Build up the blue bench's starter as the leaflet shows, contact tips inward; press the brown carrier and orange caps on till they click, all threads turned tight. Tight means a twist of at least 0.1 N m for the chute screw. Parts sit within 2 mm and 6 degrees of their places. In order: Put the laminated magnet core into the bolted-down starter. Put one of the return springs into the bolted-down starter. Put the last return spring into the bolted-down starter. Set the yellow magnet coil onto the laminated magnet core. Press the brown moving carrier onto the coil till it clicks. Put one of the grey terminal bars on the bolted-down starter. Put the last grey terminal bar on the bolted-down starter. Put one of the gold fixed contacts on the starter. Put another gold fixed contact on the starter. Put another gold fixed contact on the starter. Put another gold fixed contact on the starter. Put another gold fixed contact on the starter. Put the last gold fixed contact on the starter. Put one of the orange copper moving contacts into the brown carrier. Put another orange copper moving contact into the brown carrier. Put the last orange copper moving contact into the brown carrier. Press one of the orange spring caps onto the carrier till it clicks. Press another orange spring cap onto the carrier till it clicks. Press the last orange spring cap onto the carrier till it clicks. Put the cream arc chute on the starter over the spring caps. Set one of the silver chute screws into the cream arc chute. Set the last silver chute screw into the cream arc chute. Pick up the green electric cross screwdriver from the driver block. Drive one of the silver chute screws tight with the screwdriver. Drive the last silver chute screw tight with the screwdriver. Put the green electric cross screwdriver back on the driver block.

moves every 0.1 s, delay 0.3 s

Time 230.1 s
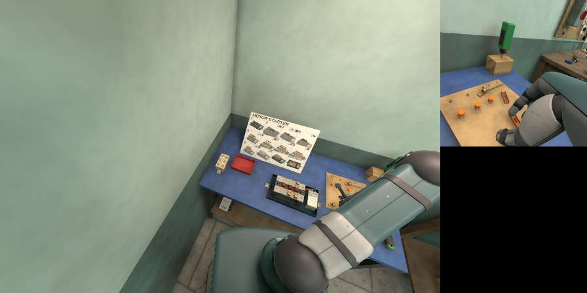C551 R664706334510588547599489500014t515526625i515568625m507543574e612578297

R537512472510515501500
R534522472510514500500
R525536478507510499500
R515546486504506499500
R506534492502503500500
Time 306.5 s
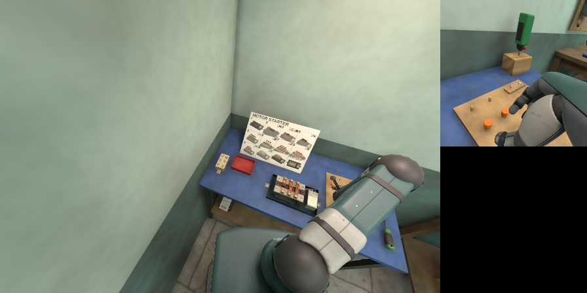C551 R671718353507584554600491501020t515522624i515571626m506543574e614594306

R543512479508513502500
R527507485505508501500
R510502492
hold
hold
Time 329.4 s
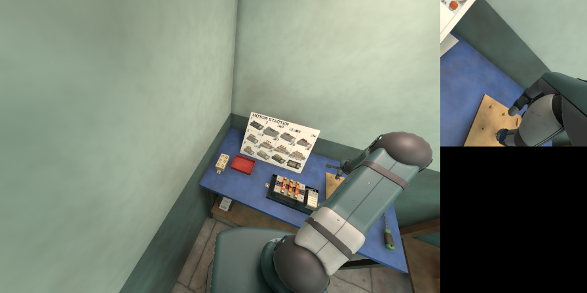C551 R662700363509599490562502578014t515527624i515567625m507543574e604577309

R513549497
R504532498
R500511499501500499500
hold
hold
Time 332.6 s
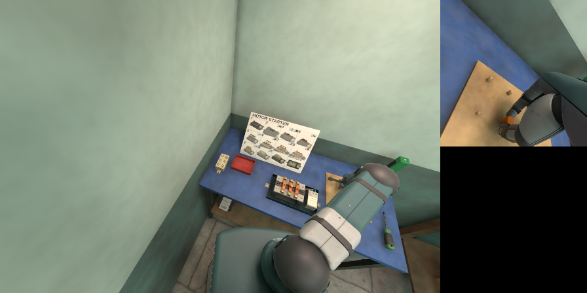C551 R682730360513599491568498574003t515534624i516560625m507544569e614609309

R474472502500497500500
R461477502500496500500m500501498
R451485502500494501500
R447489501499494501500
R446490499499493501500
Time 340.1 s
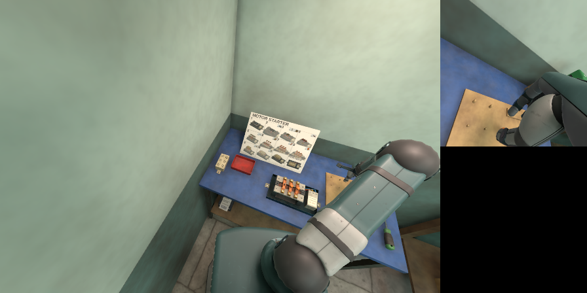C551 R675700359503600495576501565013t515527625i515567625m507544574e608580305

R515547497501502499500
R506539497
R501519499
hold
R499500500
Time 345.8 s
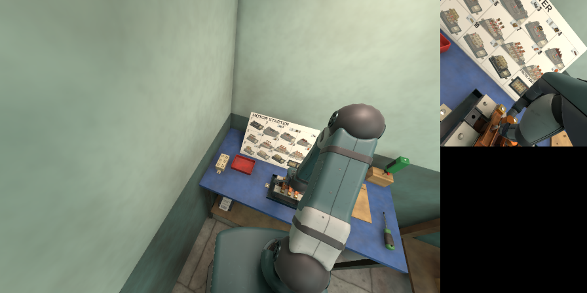C551 R592705357505600500540498591003t515535624i516561625m507545563e577565321

R499505500499499500500
R499507500
R500507500
R500507500
R500507500
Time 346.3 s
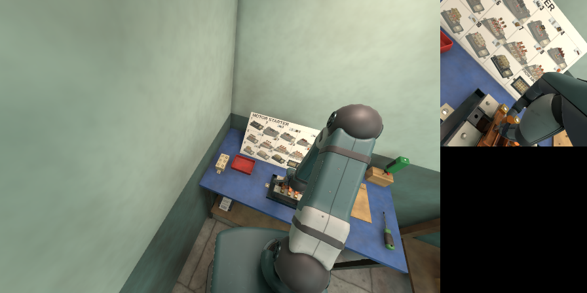C551 R591706357505600500540499592003t515535624i516561625m507545563e577566322

R500506500
R500506500
R500505500
hold
R500502500
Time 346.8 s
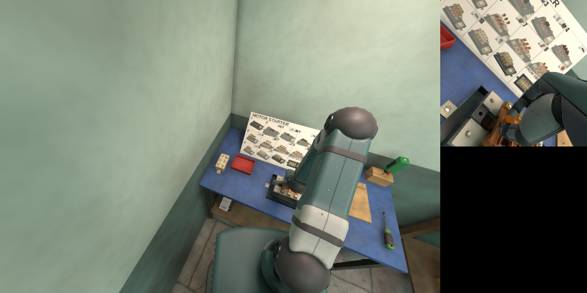C551 R591710357505600500540499592003t515535624i516561625m507545563e578569324

hold
hold
Rt501503499i501497499
Rt499500500i500499500
Rt500498500i500502500
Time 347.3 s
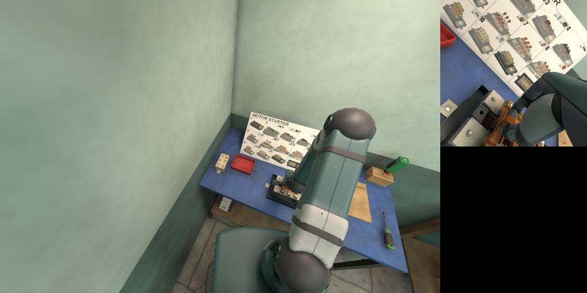C551 R591711357505600500540498592003t515535624i516561625m507545563e578571325

Rt500496500i499504500
Ri500504500
Rt501496500i500502500m500500501
Rt501496500m500498504
Rm500497505
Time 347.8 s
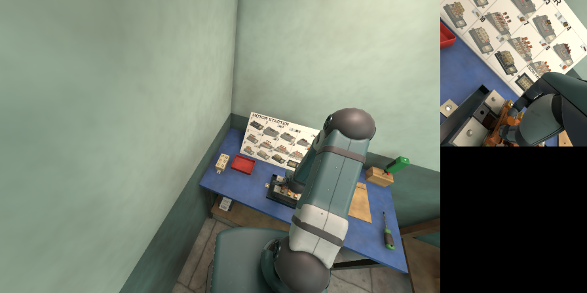C551 R591711357505600499540499592008t514532624i515564625m507545563e578571325

Ri500501500m499500505
Rm499500504
Rm500500503
Rm500500502
Rm500500502
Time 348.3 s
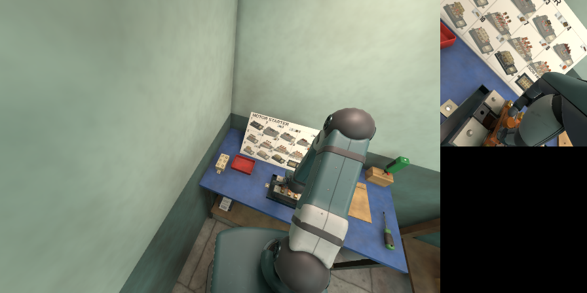C551 R591711357505600500540499592012t515528624i515566625m506543569e578571325

R500495499499500500500m500500502
R499488497498500501500m500500502
R498487494496500502500m500500502
R496494491492501504500m500501502
R497501492492501505500
R499504497
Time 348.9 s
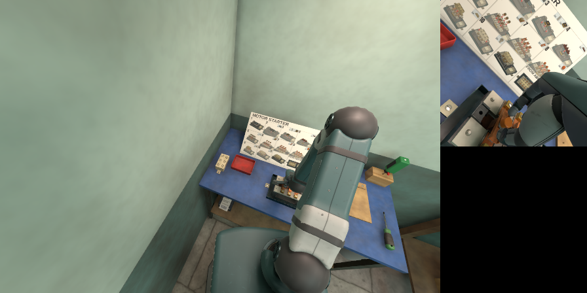C551 R591709356504600498540500592012t515528624i515566625m506543572e578568323

R500505499
R500507499i499501501
R500507499
hold
hold
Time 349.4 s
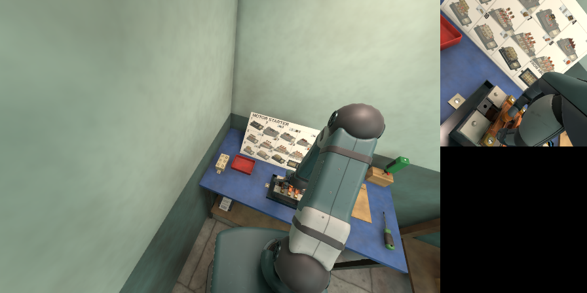C551 R590708353499599490540510591012t515528624i516566625m506544574e577565321

R496493504499496499500t500493500i499511501
R490483512499491497500t500481501i499526501
R485487521500487495500t500477500i500527499
R480499525501485494500t500482500i501516499
R477506528502483494500i501505500
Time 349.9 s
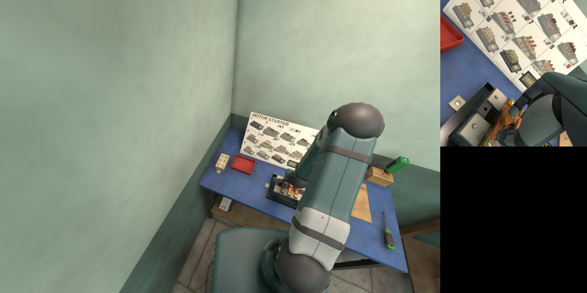C551 R588706355501600490537509593018t515524624i515571626m506544574e576564321

R474507528503483493500
R472507526503483493500i500499500
R471507525503483493500
R470507525504483493500
R468507524504483493500
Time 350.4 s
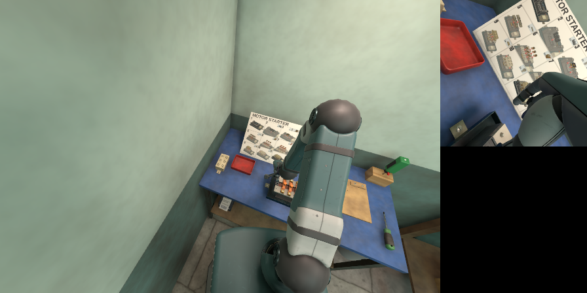C551 R577706369516599496508503600050t515503624i515592626m506544574e567565325

R466507523504484493500
R465507523504484493500
R464508521504484493500
R463508520505484493500
R462508519505483493500
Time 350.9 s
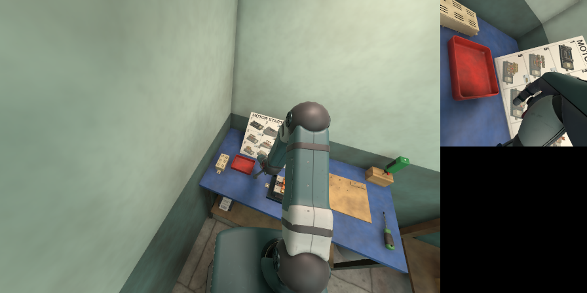C551 R562710383528595509476498597050t515503624i515591625m506544574e556572332

R460508518505483493500
R459507517505484493500
R458508516506484493500
R456508514506484493500
R455508512506484493500
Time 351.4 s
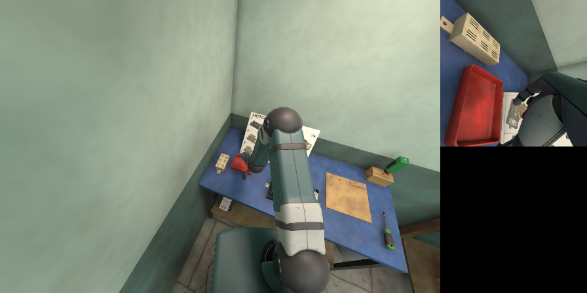C551 R542714394536589527447496585050t515503624i515591625m506544574e544580337

R454508511507484493500
R453508510507484493500
R451508508507484493500
R454508506507486494500
R470505503504491497500
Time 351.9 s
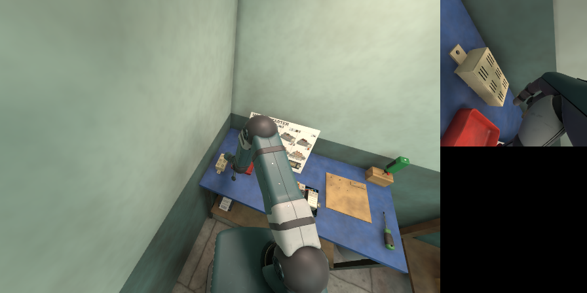C551 R519718403537580548423497564050t515503624i515591625m506544574e530588339

hold
hold
R499500499500500500500
R499501500
R500508499
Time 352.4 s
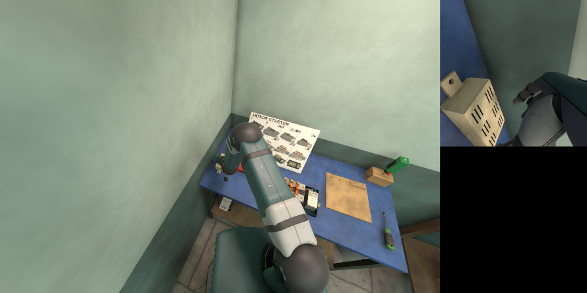C551 R504720406534573559414499551050t515503624i515591625m506544574e520595338

R500515497
R500516497
R500513499
R500512499
R500511500
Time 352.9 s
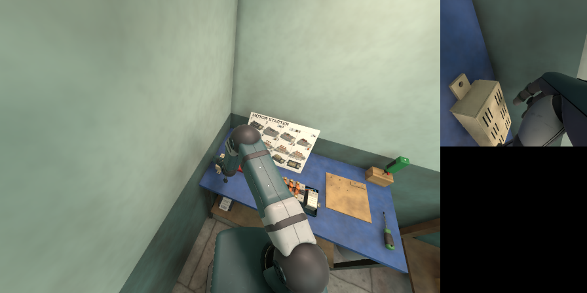C551 R503724405533573560414499550050t515503624i515591625m506544574e520598339

hold
R500501500501500500500
hold
R500500500500500500500
hold
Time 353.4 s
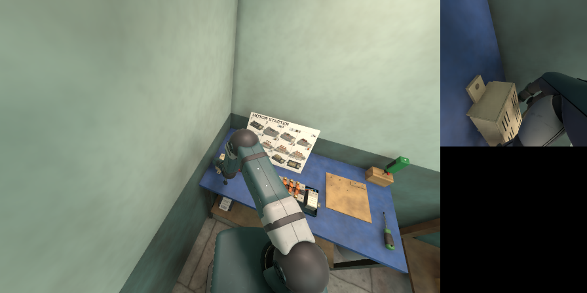C551 R503730405533573560414499550050t515503624i515591625m506544574e519604340

R500500500t500505500i500494500
hold
Ri500494500
Rt500504500i500494500
Rt500504500i500494500
Rt500504500i500495500
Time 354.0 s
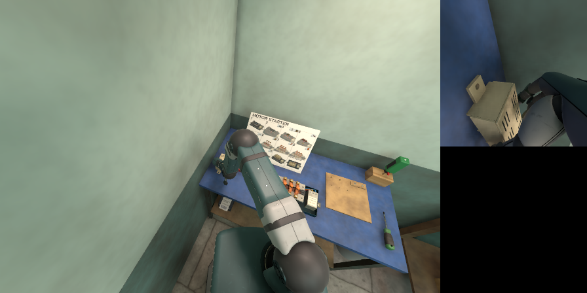C551 R503730405533573560414498550043t515507624i515586625m506544574e519604340

Rt500499500i500500501
Rt500503500i500496500m500500499
Rt500505500i500494500m500500497
hold
Rt501506500m500500497
Ri501494500m500500497
Rm500500497
R500500500499501501500m500500497
